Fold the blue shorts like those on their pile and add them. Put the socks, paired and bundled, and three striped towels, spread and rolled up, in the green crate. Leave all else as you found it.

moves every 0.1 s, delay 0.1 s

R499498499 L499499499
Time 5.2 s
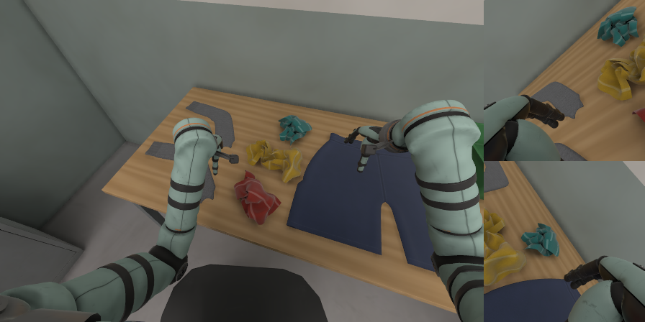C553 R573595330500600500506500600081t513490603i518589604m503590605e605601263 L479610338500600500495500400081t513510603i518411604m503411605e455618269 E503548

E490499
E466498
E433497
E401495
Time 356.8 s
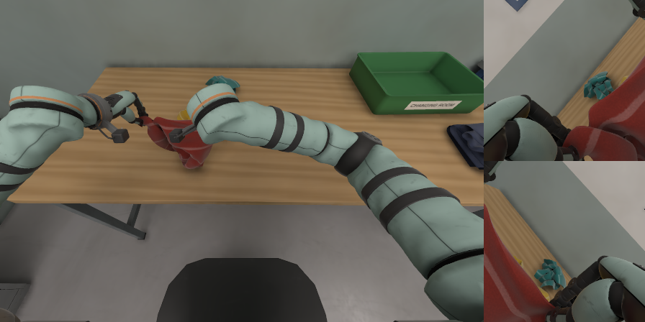C557 R481582339494595531484468594000t513531606i518542605m505541606e557575304 L436582339505595531486531406000t514469605i519458605m505458605e376578262 E500548

R512473501507501500500 L506473500507499500500
R512473500508501501500 L506473501508499500500
R512473500508501501500 L507472501508499499500
R513473501507501501500e508488503 L506472501507499499500
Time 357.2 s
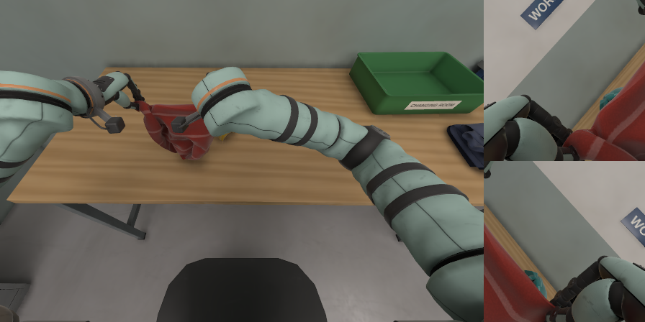C557 R485570340493591542486458590000t513531606i518542605m505541606e559572305 L439570339506591542488542410000t514469605i519458605m505458605e377575266 E500548

R513473502507501501500e509486504 L506473501507500500500
R513473502507501500500e509487503 L506473501507500500500
R513473502507500500500e509488503 L507473502507500500500
R513472502507500501500e511487502 L508473503507500500500
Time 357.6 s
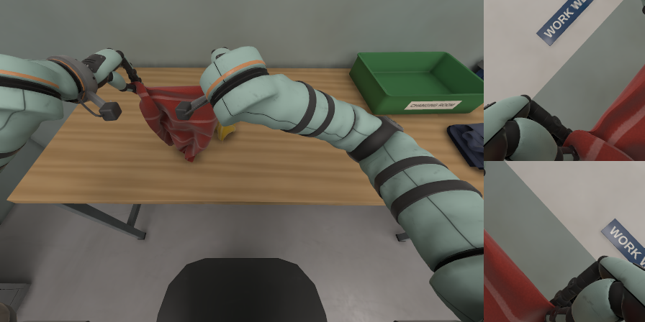C557 R489559341492586551487449585000t514531606i518542606m505541606e561567307 L442559340508586551489551415000t514469605i519458606m505458605e378571271 E500548

R514473502507501501500e511488502 L508473503507499500500
R514473502507501500500 L508472503507499500500
R514473503507500500500 L509473503507500499500
R514473504507500501500 L509474503508500499500
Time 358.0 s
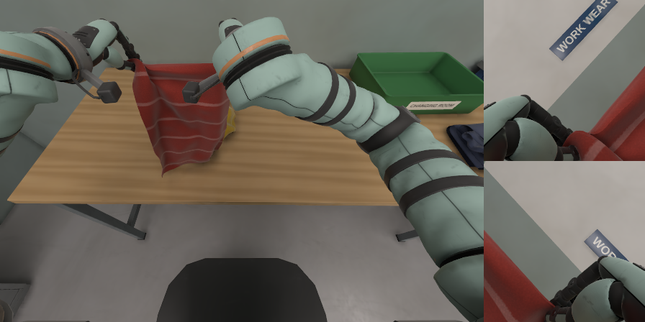C557 R493547342491580559488440579000t514531606i518542606m505541606e565561308 L446547342508580559489560421000t514469605i519458606m505458605e381567277 E500548

R514473504507500501500 L509474503508500500500
R513474503507500500500 L509474503507499500500
R512479502506501500500 L508479503505499500500
R509486501504501501500 L506485502504500500500
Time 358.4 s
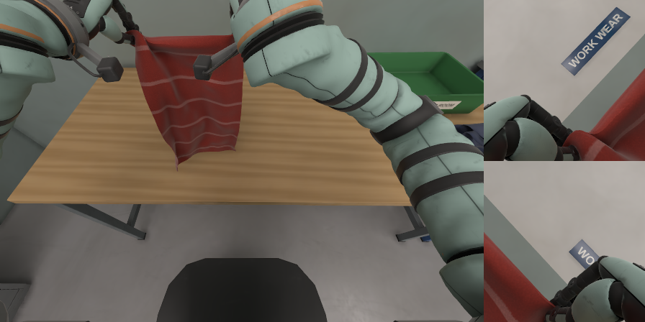C557 R497536344490574567489432573000t514531606i518542606m505541606e569556308 L450536344509573567490568427000t514469605i519458606m505458605e385563284 E500548

R506492501e508494500
R503496500501500500500
hold
L499498499
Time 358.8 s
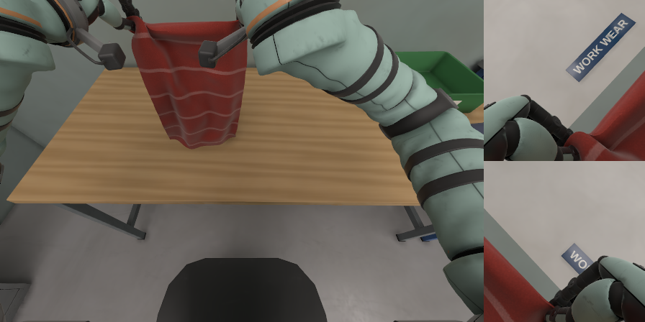C557 R499532345489571570490430570000t514531606i518542606m505541606e571553308 L452532345510571570490571430000t514469605i519458605m505458605e387562286 E500548

L499498499
hold
hold
hold
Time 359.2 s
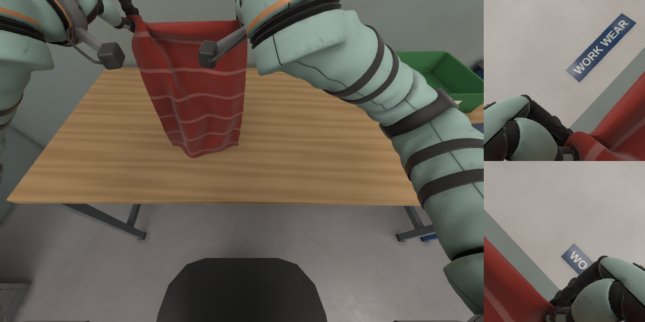C557 R499532345489571570490429570000t514531606i518542606m505541606e571553308 L452532345510571570490571430000t514469605i519458605m505458605e387562286 E500548

hold
hold
hold
hold
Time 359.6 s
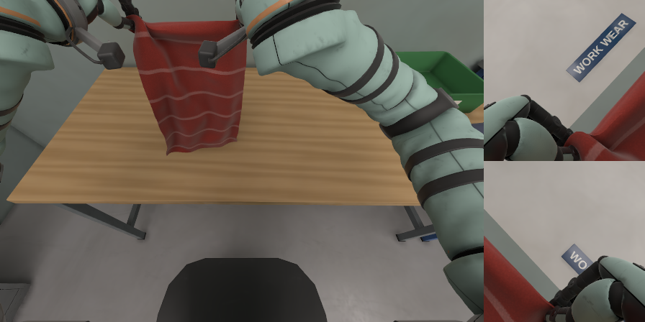C557 R499532345489571570490429570000t514531606i518542606m505541606e571553308 L452532345510571570490571430000t514469605i519458605m505458605e387562286 E500548

hold
hold
hold
hold
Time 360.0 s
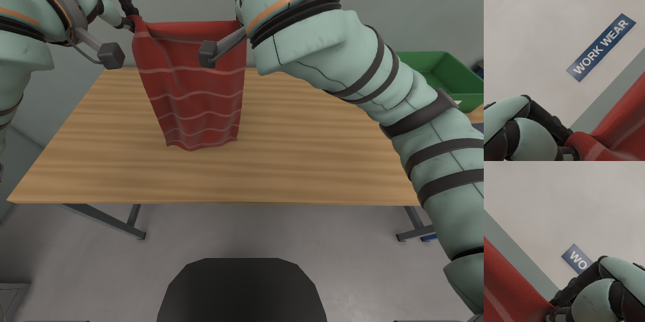C557 R499532345489571570490429570000t514531606i518542606m505541606e571553308 L452532345510571570490571430000t514469605i519458605m505458605e387562286 E500548

hold
hold
hold
hold
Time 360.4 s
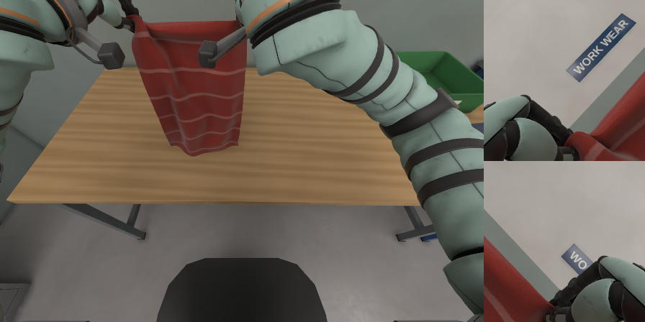C557 R499532345489571570490429570000t514531606i518542606m505541606e571553308 L452532345510571570490571430000t514469605i519458605m505458605e387562286 E500548

hold
hold
hold
hold
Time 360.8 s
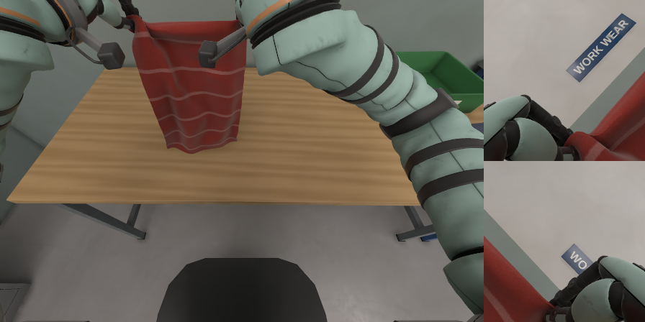C557 R499532345489571570490429570000t514531606i518542606m505541606e571553308 L452532345510571570490571430000t514469605i519458605m505458605e387562286 E500548

hold
hold
hold
hold
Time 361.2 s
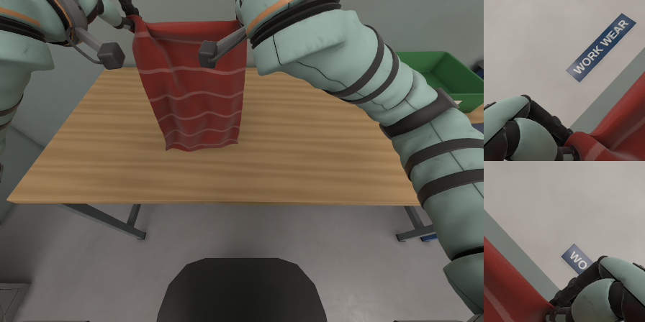C557 R499532345489571570490429570000t514531606i518542606m505541606e571553308 L452532345510571570490571430000t514469605i519458605m505458605e387562286 E500548

hold
hold
hold
hold
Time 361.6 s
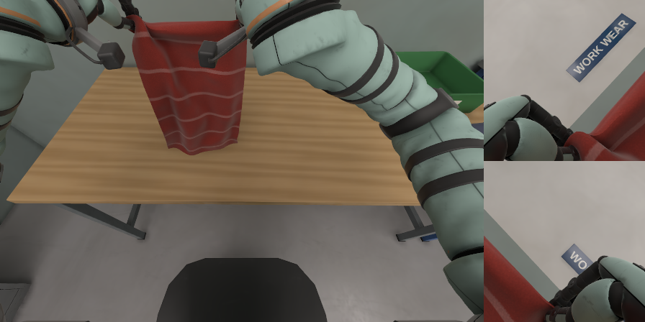C557 R499532345489571570490429570000t514531606i518542606m505541606e571553308 L452532345510571570490571430000t514469605i519458605m505458605e387562286 E500548

hold
hold
hold
hold
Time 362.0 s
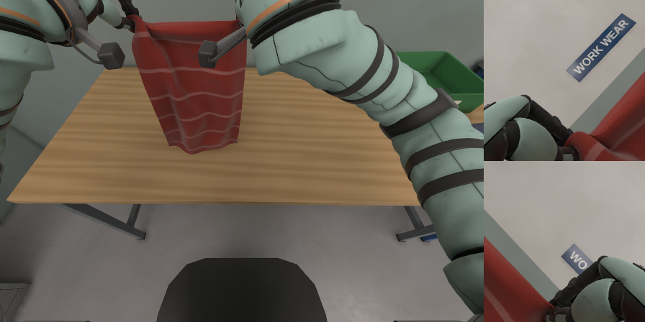C557 R499532345489571570490429570000t514531606i518542606m505541606e571553308 L452532345510571570490571430000t514469605i519458605m505458605e387562286 E500548

hold
hold
hold
hold
